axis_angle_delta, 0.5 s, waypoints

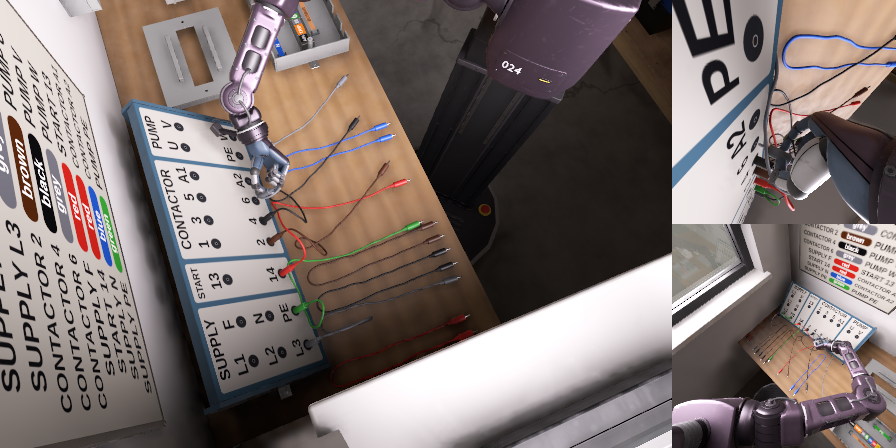R 467 -368 84, 89 39 -25, -44 59 -68, 2, tips 15 29 90, 17 49 91, 5 38 52, -8 37 46, -19 35 42. Base. Camera 760 -109 958, -32 -11 -94, -43 90 4

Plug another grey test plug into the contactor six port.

position: 0.4 -0.3 -0.5; rotation: 0.27 0.96 0.01 0.9; gripper: 0.0; thumb: 0.2 1.1 -0.6; index: 0.1 -1.1 -0.8; middle: 0.0 0.0 0.0; ring: 0.0 0.0 0.0; little: 0.0 0.0 0.1
base: 0.0 0.0 0.0
